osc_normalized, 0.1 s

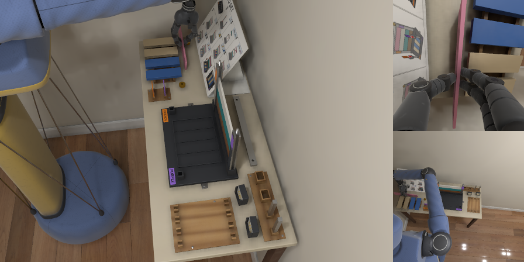R 696 266 914, -17 2 -98, -98 8 17, 5, tips 0 -16 177, 15 12 179, -15 11 179. Base. Camera 455 -1075 2066, 13 57 -81, 97 -22 0

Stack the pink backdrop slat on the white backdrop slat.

[0.000, 0.000, 0.000, 0.000, 0.000, 0.000, 1.00, 0.000, 0.064, -0.024, 0.000, -0.054, -0.017, 0.000, -0.048, -0.017, 0.000, 0.000, 0.000]
